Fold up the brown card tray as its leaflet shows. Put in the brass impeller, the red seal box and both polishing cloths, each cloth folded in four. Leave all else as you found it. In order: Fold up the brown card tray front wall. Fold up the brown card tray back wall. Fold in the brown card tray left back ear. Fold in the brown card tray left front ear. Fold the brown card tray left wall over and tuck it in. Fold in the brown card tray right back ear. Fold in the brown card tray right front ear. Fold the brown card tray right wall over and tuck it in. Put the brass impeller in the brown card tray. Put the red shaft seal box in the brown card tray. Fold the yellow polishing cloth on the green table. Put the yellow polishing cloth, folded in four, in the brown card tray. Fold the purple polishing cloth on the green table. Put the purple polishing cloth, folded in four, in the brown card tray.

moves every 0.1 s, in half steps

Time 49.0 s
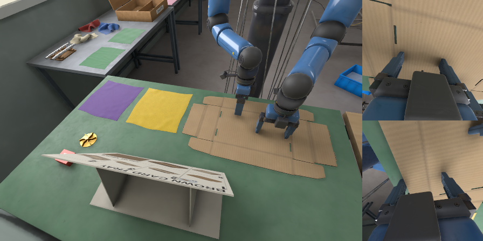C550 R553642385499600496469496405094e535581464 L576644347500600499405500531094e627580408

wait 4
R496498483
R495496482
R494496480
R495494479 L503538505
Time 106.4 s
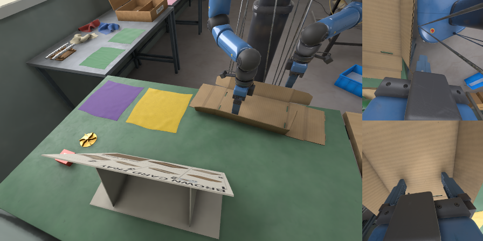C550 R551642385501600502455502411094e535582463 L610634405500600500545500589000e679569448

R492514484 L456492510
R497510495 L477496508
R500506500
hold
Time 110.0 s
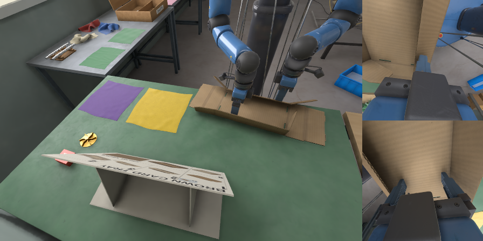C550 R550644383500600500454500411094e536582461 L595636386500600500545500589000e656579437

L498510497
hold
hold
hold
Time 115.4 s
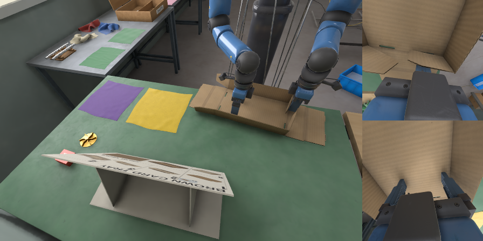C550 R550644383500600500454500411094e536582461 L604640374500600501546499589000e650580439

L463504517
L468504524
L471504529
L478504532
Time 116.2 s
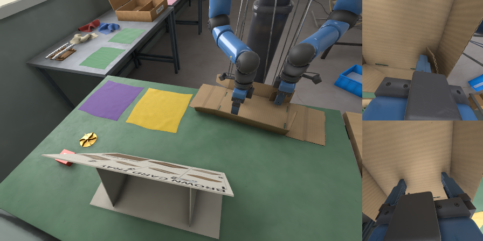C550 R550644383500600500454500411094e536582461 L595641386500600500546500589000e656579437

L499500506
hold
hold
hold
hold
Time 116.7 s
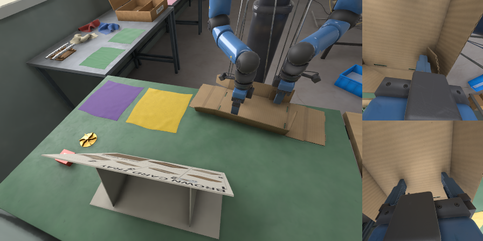C550 R550644383500600500454500411094e536582461 L595641387500600501546499589000e656579437

L498502494
L502502482
L505502468
L512500458
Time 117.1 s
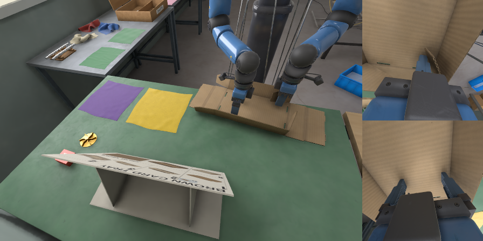C550 R550644383500600500454500411094e536582461 L596641383500600501546499589000e654579437

L522498454
L530498458
L537498465
L541498475
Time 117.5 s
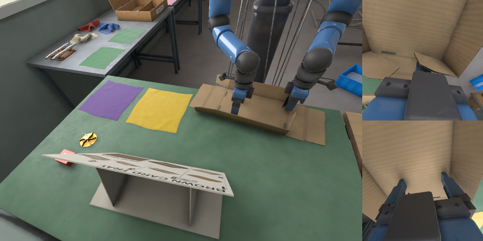C550 R550644383500600500454500411094e536582461 L603641375500600501546499589000e650580438

L545498481
L557500488
L563500493
L542502498
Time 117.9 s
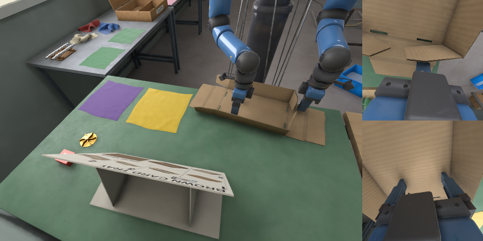C550 R550644383500600500454500411094e536582461 L616640373500600501546499589000e649579444

hold
hold
L498500497
L497500495
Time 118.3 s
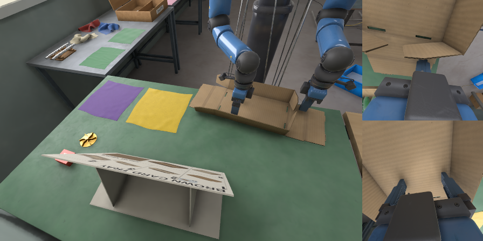C550 R550644383500600500454500411094e536582461 L616640373500600501546499589000e649578445

R501514504 L491504480
R502504506 L485508467499500498500
R502494506 L483512463
R501488504 L486514468
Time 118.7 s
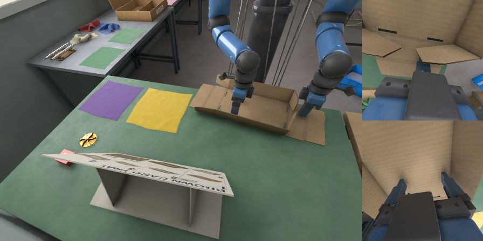C550 R551643383500600501455501411094e536582462 L613642366501600500546499589000e647580440

R501488502 L492512481
L497510495498498501500
R502500503500498500500 L502506506
R502502503500496500500 L506506515500496500500
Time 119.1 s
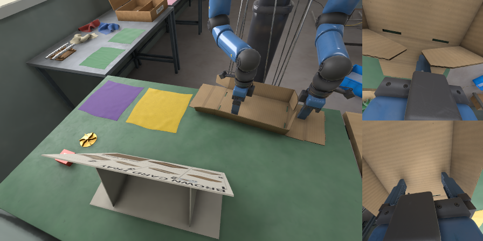C550 R551642384500600501456501410094e536582462 L613643366500600499545501589000e646580438

R502500503500492500500 L508506526502492499500
R505500504500490500500 L511506534502488499500
R506500506500488500500 L511506538500488500500
R504500507500488500500 L514506542500488500500
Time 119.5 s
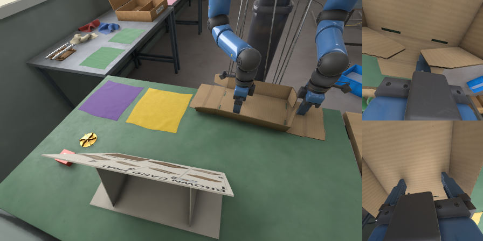C550 R552642385500600501463501407094e535582462 L614643372500600499538501593000e649579443

R504500507500490500500 L513506537502490499500
R505500504500492500500 L511504527502490499500
L508498516502490499500
L507490507502488499500
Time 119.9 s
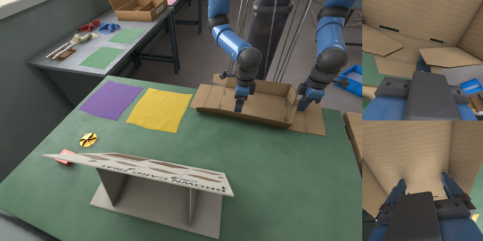C550 R552642386500600501467501406094e535582463 L616643377500600500530500595000e651577448

L513480498500480500500
L518476498500474500500
L512484499500482500500
L504496499500492500500
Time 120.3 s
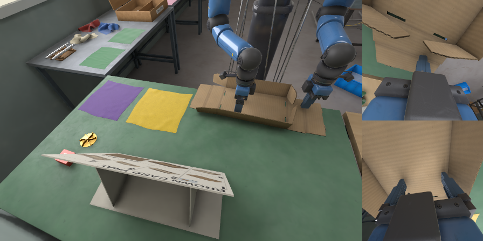C550 R552642386500600501467501406094e535582463 L619639376500600500516500599000e650577450

hold
hold
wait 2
L501500502
L501498504
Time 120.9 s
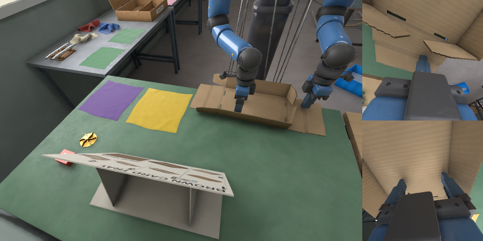C550 R552642385500600501467501406094e535582463 L619639376500600500516500599000e650577450

hold
L501500502
hold
hold
R499500498 L499500498
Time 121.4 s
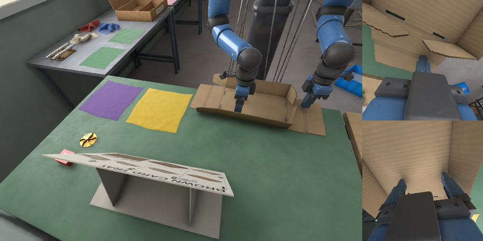C550 R552642385500600501467501406094e535582463 L619639377500600500516500599000e651577450

R498500497 L498500497 B499500500
R498500494 L497500492 B497500500
R496500491 L498500489 B494500500
R495500486 L497500488 B492500500
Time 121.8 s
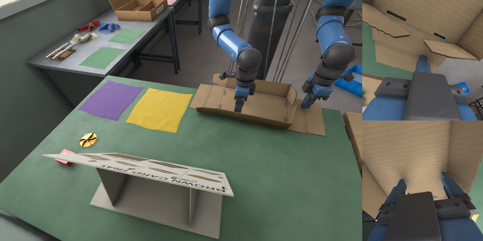C550 R552642385500600501467501406094e536582463 L619639376500600500516500599000e650577450

R494498485 L494498485 B491500500
R493498483 L492498481 B490500500
R493500478 L493500478 B488500500
R492500474 L492500474 B487500500
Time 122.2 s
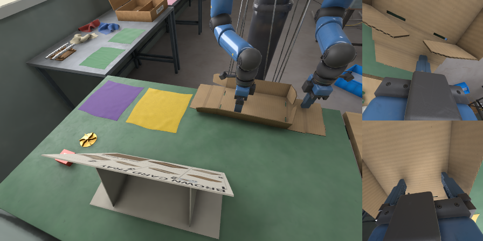C550 R552642385500600501467501406094e538582463 L619639376500600500516500599000e650579450

R491500472500498500500 L492500474 B486500500
R489500473 L491500472 B486500500
R491498472 L490500471 B485500500
R490498471 L489498469 B484500500
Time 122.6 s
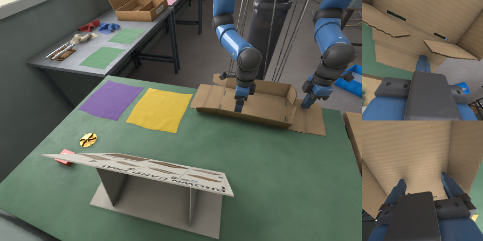C550 R552642385501600501468502405094e541582463 L619639376500600500516500599000e649580450

R489500469 L490500471 B483500500
R490500471 L490500471 B484500500
R490498471 L490498471 B485500500
R490500471 L490498471 B485500500
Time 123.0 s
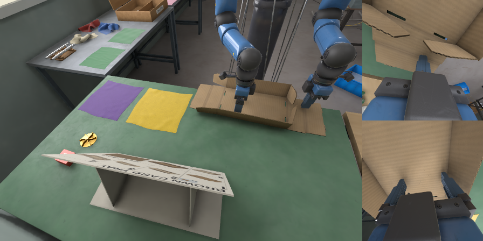C550 R552642385501600501468502405094e544581464 L619639376500600500516500599000e649581450

R490500471 L491500472 B485500500
R492500474 L490500475 B486500500
R493498476 L492500477 B488500500
R494500480 L493500478 B489500500
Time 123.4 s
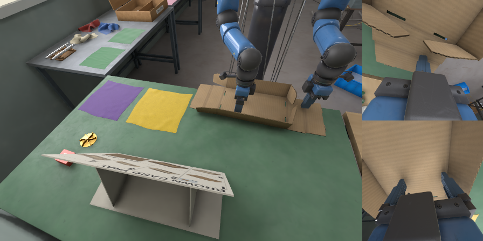C550 R552642385500600501468501405094e546580464 L619639376500600500516500599000e648582451

R492500481 L493500483 B490500500
R493500486 L494500485 B492500500
R497498488 L495498486 B494500500
R499500491 L496500491 B495500500
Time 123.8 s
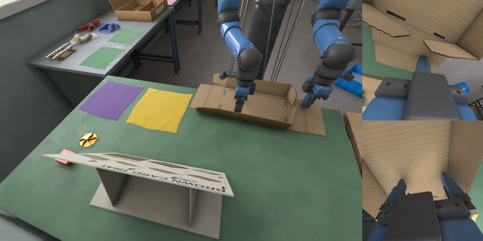C550 R552642385500600501468501405094e547580464 L619639376500600500516500599000e648582451

R498500494
R499500498 L499500498
hold
hold
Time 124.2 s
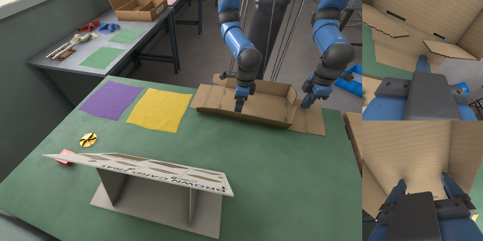C550 R552642385500600501468501405094e547579464 L619639376500600500516500599000e648582451

hold
hold
hold
R499502503500502500500 L506498501502494499500
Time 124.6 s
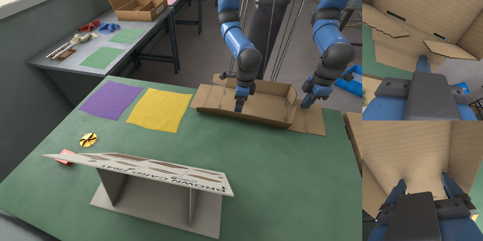C550 R552642385500600501468501405094e547579464 L619639376500600500515500599000e648582451

R499504503 L513496501503488501500
R499506503498504501500 L520496501506482501500
R499506503498504501500 L524496503506476501500
R501506504498504501500 L527494501507474500500
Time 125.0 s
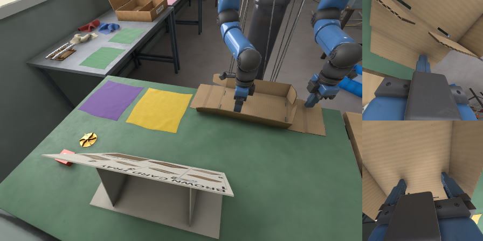C550 R552643386500600501465501406094e547580465 L624639377499600504500496600000e648582451

R499504503 L531494503508472502500
R499502503500502500500 L531494503508470502500
R500502500 L531494503507468500500
L530492501507468500500
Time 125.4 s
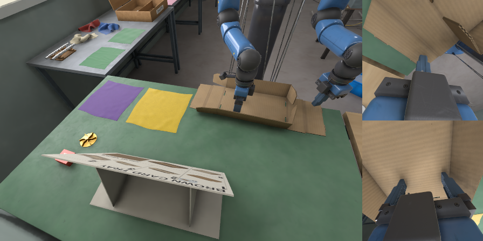C550 R552644386500600500464500407094e547580466 L630637377497600509477490597000e648582450

L530492501510470500500
L526496502508470502500
R500502500500500500500 L522500504507470503500
L518504505508470504500
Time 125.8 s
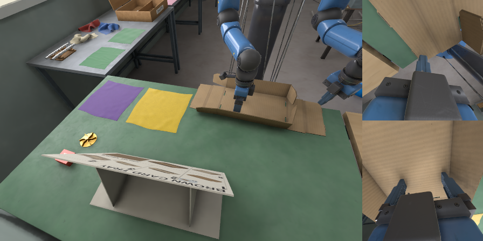C550 R552644386500600500464500407094e547580466 L636637378492599514456484588000e648582449

L515504504507470507500
L515504504506470506500
L515504504506470506500
L515504504507470507500
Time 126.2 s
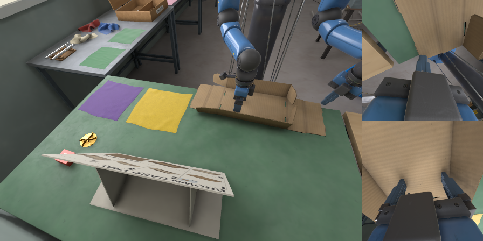C550 R552644386500600500464500407094e547580466 L639638379483597516438477575000e648582449

L515504504507470507500
L517504503506470506500
L515504504506470506500
L515504504506470506500
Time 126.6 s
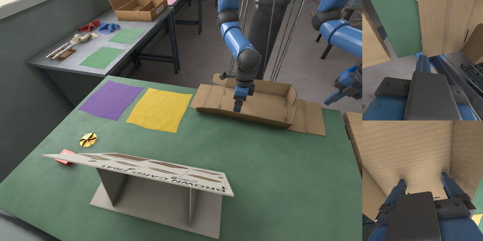C550 R552644386500600500464500407094e547580466 L643639380474595516424470557000e648582450

L517504503506470506500
L516504502507470507500
L514508503507472507500
L508518504507478507500
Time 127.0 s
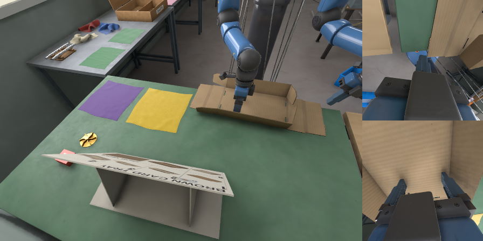C550 R552644386500600500464500407094e547580466 L646640381466593515415463538000e648582450

L501528504504486507500
L495534503503494508500
L492534503502498506500
L494520502502500503500
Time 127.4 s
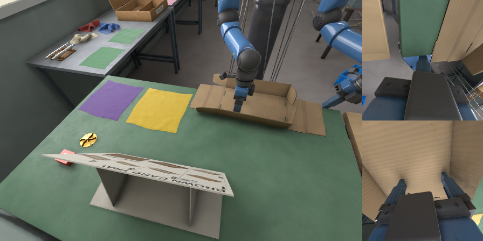C550 R552644386500600500464500407094e547580466 L645647381461591515415458533000e648582449

hold
hold
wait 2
R500504500
R500510500
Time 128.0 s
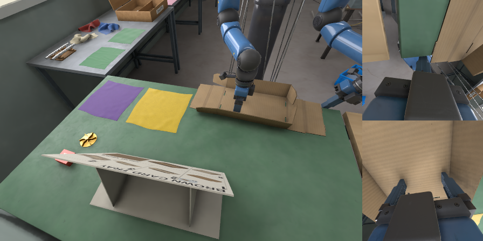C550 R552644386500600500464500407094e547580466 L645647381461591516416458533000e649582449

R500516500
R500520500
hold
hold
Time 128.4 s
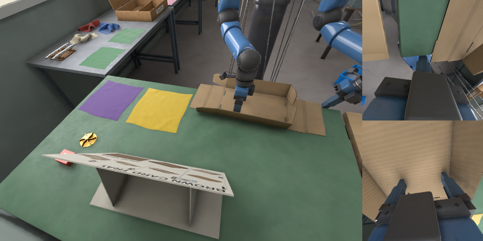C550 R552644386500600500464500407094e547580465 L645647382461591515416458533000e649582449

L492504498
R500524500 L487506502
L488504503
L489500502
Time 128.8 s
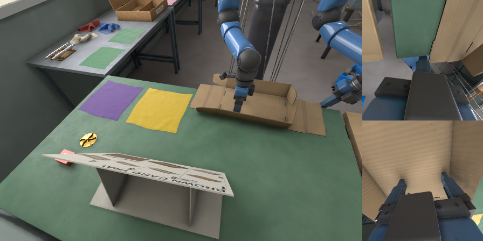C550 R552644386500600500464500407094e547580465 L643648383461591515416458533000e648582450

L492494498
L495486496
L498478497
L496470498
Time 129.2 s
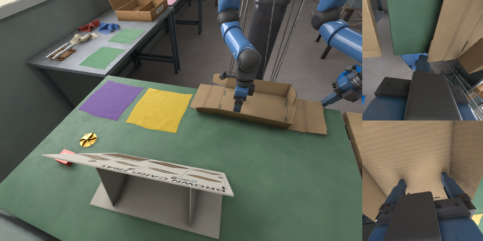C550 R552644386500600500464500407094e547580465 L642644383461591515416458533000e648582451

R500522500 L492464498
L486460497500500500500
L480458499499500498500
L477458501499500498500
